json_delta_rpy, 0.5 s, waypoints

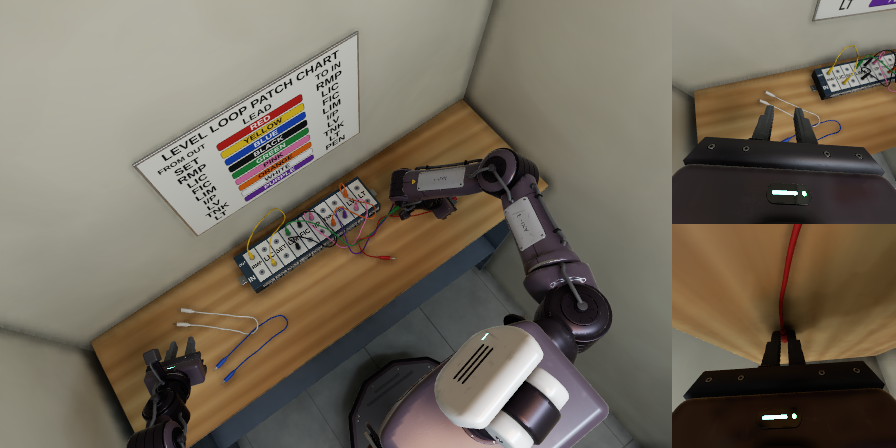R 478 -409 16, -7 -62 -78, 99 -11 0, 10. L 496 385 236, 67 -24 -70, -34 -94 0, 29. Base. Camera 140 148 1319, 34 -17 -93, -57 -82 -5

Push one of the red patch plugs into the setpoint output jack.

{"right": {"position": {"x": -5.4, "y": -9.8, "z": 8.3}, "rotation": {"roll": -0.1, "pitch": 0.1, "yaw": 0.0}, "grip": 0.00}, "left": {"position": {"x": 1.5, "y": -0.8, "z": -0.1}, "rotation": {"roll": 0.1, "pitch": 0.0, "yaw": 0.0}}, "base": {"forward": 0.1, "left": 0.0, "turn_left": 0.0}}
